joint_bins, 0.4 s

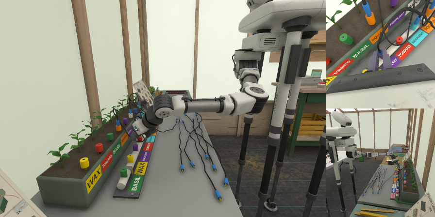R joints -80 73 80 68 -106 -64 55, 806 364 107, 58 -40 -71, -56 -83 0, 12. Torso joints 679. Base. Camera 630 975 413, 9 -96 -28, -100 -8 -2

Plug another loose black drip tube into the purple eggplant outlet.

127 121 127 126 128 130 134 0 128 128 128 128
